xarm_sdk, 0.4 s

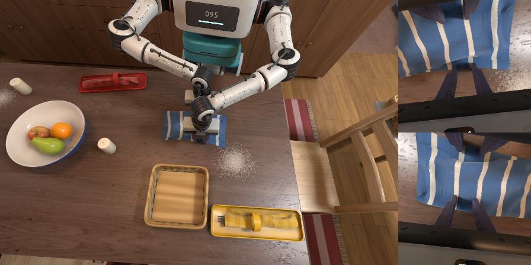R 429 20 14, 1 0 -100, 13 -99 0, 40. L 547 40 13, 0 0 -100, -13 99 0, 35. Base. Camera 854 82 754, -42 -7 -90, -19 98 2
right.set_servo_cartesian([429.4, 20.3, 13.7, -179.8, -0.3, 7.6])
right.set_gripper_position(265)
left.set_servo_cartesian([547.2, 39.7, 13.4, -179.9, -0.1, -172.5])
left.set_gripper_position(230)
base.move(0.0, 0.0, 0.0)

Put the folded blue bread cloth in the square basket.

right.set_servo_cartesian([426.4, 19.6, 13.3, -179.8, -0.2, 7.6])
left.set_servo_cartesian([547.2, 39.7, 13.4, -179.9, 0.0, -172.5])
base.move(-0.1, 0.0, 0.0)
